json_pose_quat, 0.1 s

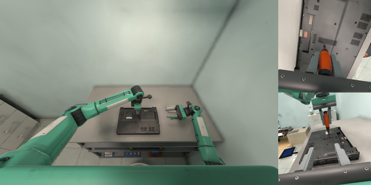R 526 -229 118, -1 99 -12, 100 1 0, 50. L 545 11 127, 0 0 -100, -100 -6 0, 26. Base. Head 0 46. Camera 137 -1 759, 69 0 -72, 0 -100 0
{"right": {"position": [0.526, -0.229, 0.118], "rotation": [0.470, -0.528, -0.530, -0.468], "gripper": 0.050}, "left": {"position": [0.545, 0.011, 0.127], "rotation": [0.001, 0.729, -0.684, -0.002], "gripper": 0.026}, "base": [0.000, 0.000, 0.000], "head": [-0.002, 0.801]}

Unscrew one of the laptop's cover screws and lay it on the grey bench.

{"left": {"position": [0.544, 0.011, 0.129], "rotation": [0.001, 0.730, -0.683, -0.002], "gripper": 0.000}}
